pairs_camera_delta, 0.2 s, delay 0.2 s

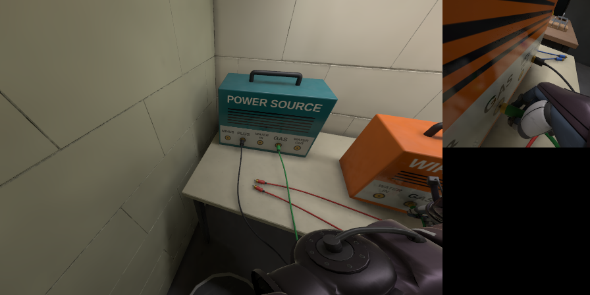R 649 223 503, -4 35 93, 95 31 -8, 0, tips 14 38 102, 21 47 106, 4 35 100, -9 37 46, -19 35 42. Base. Head -28 43. Camera 1361, 0 -73 -68

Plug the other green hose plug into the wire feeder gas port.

position x=-3 y=+0 z=-3 rotation rx=+0.2 ry=-0.2 rz=-0.3 thumb thumb_x=+0 thumb_y=+11 thumb_z=-4 index index_x=-3 index_y=-11 index_z=-4 middle middle_x=+0 middle_y=+2 middle_z=+2 ring ring_x=+0 ring_y=-1 ring_z=+1 little little_x=+0 little_y=+0 little_z=+0 | base forward=+0 left=+0 turn_left=+0.0
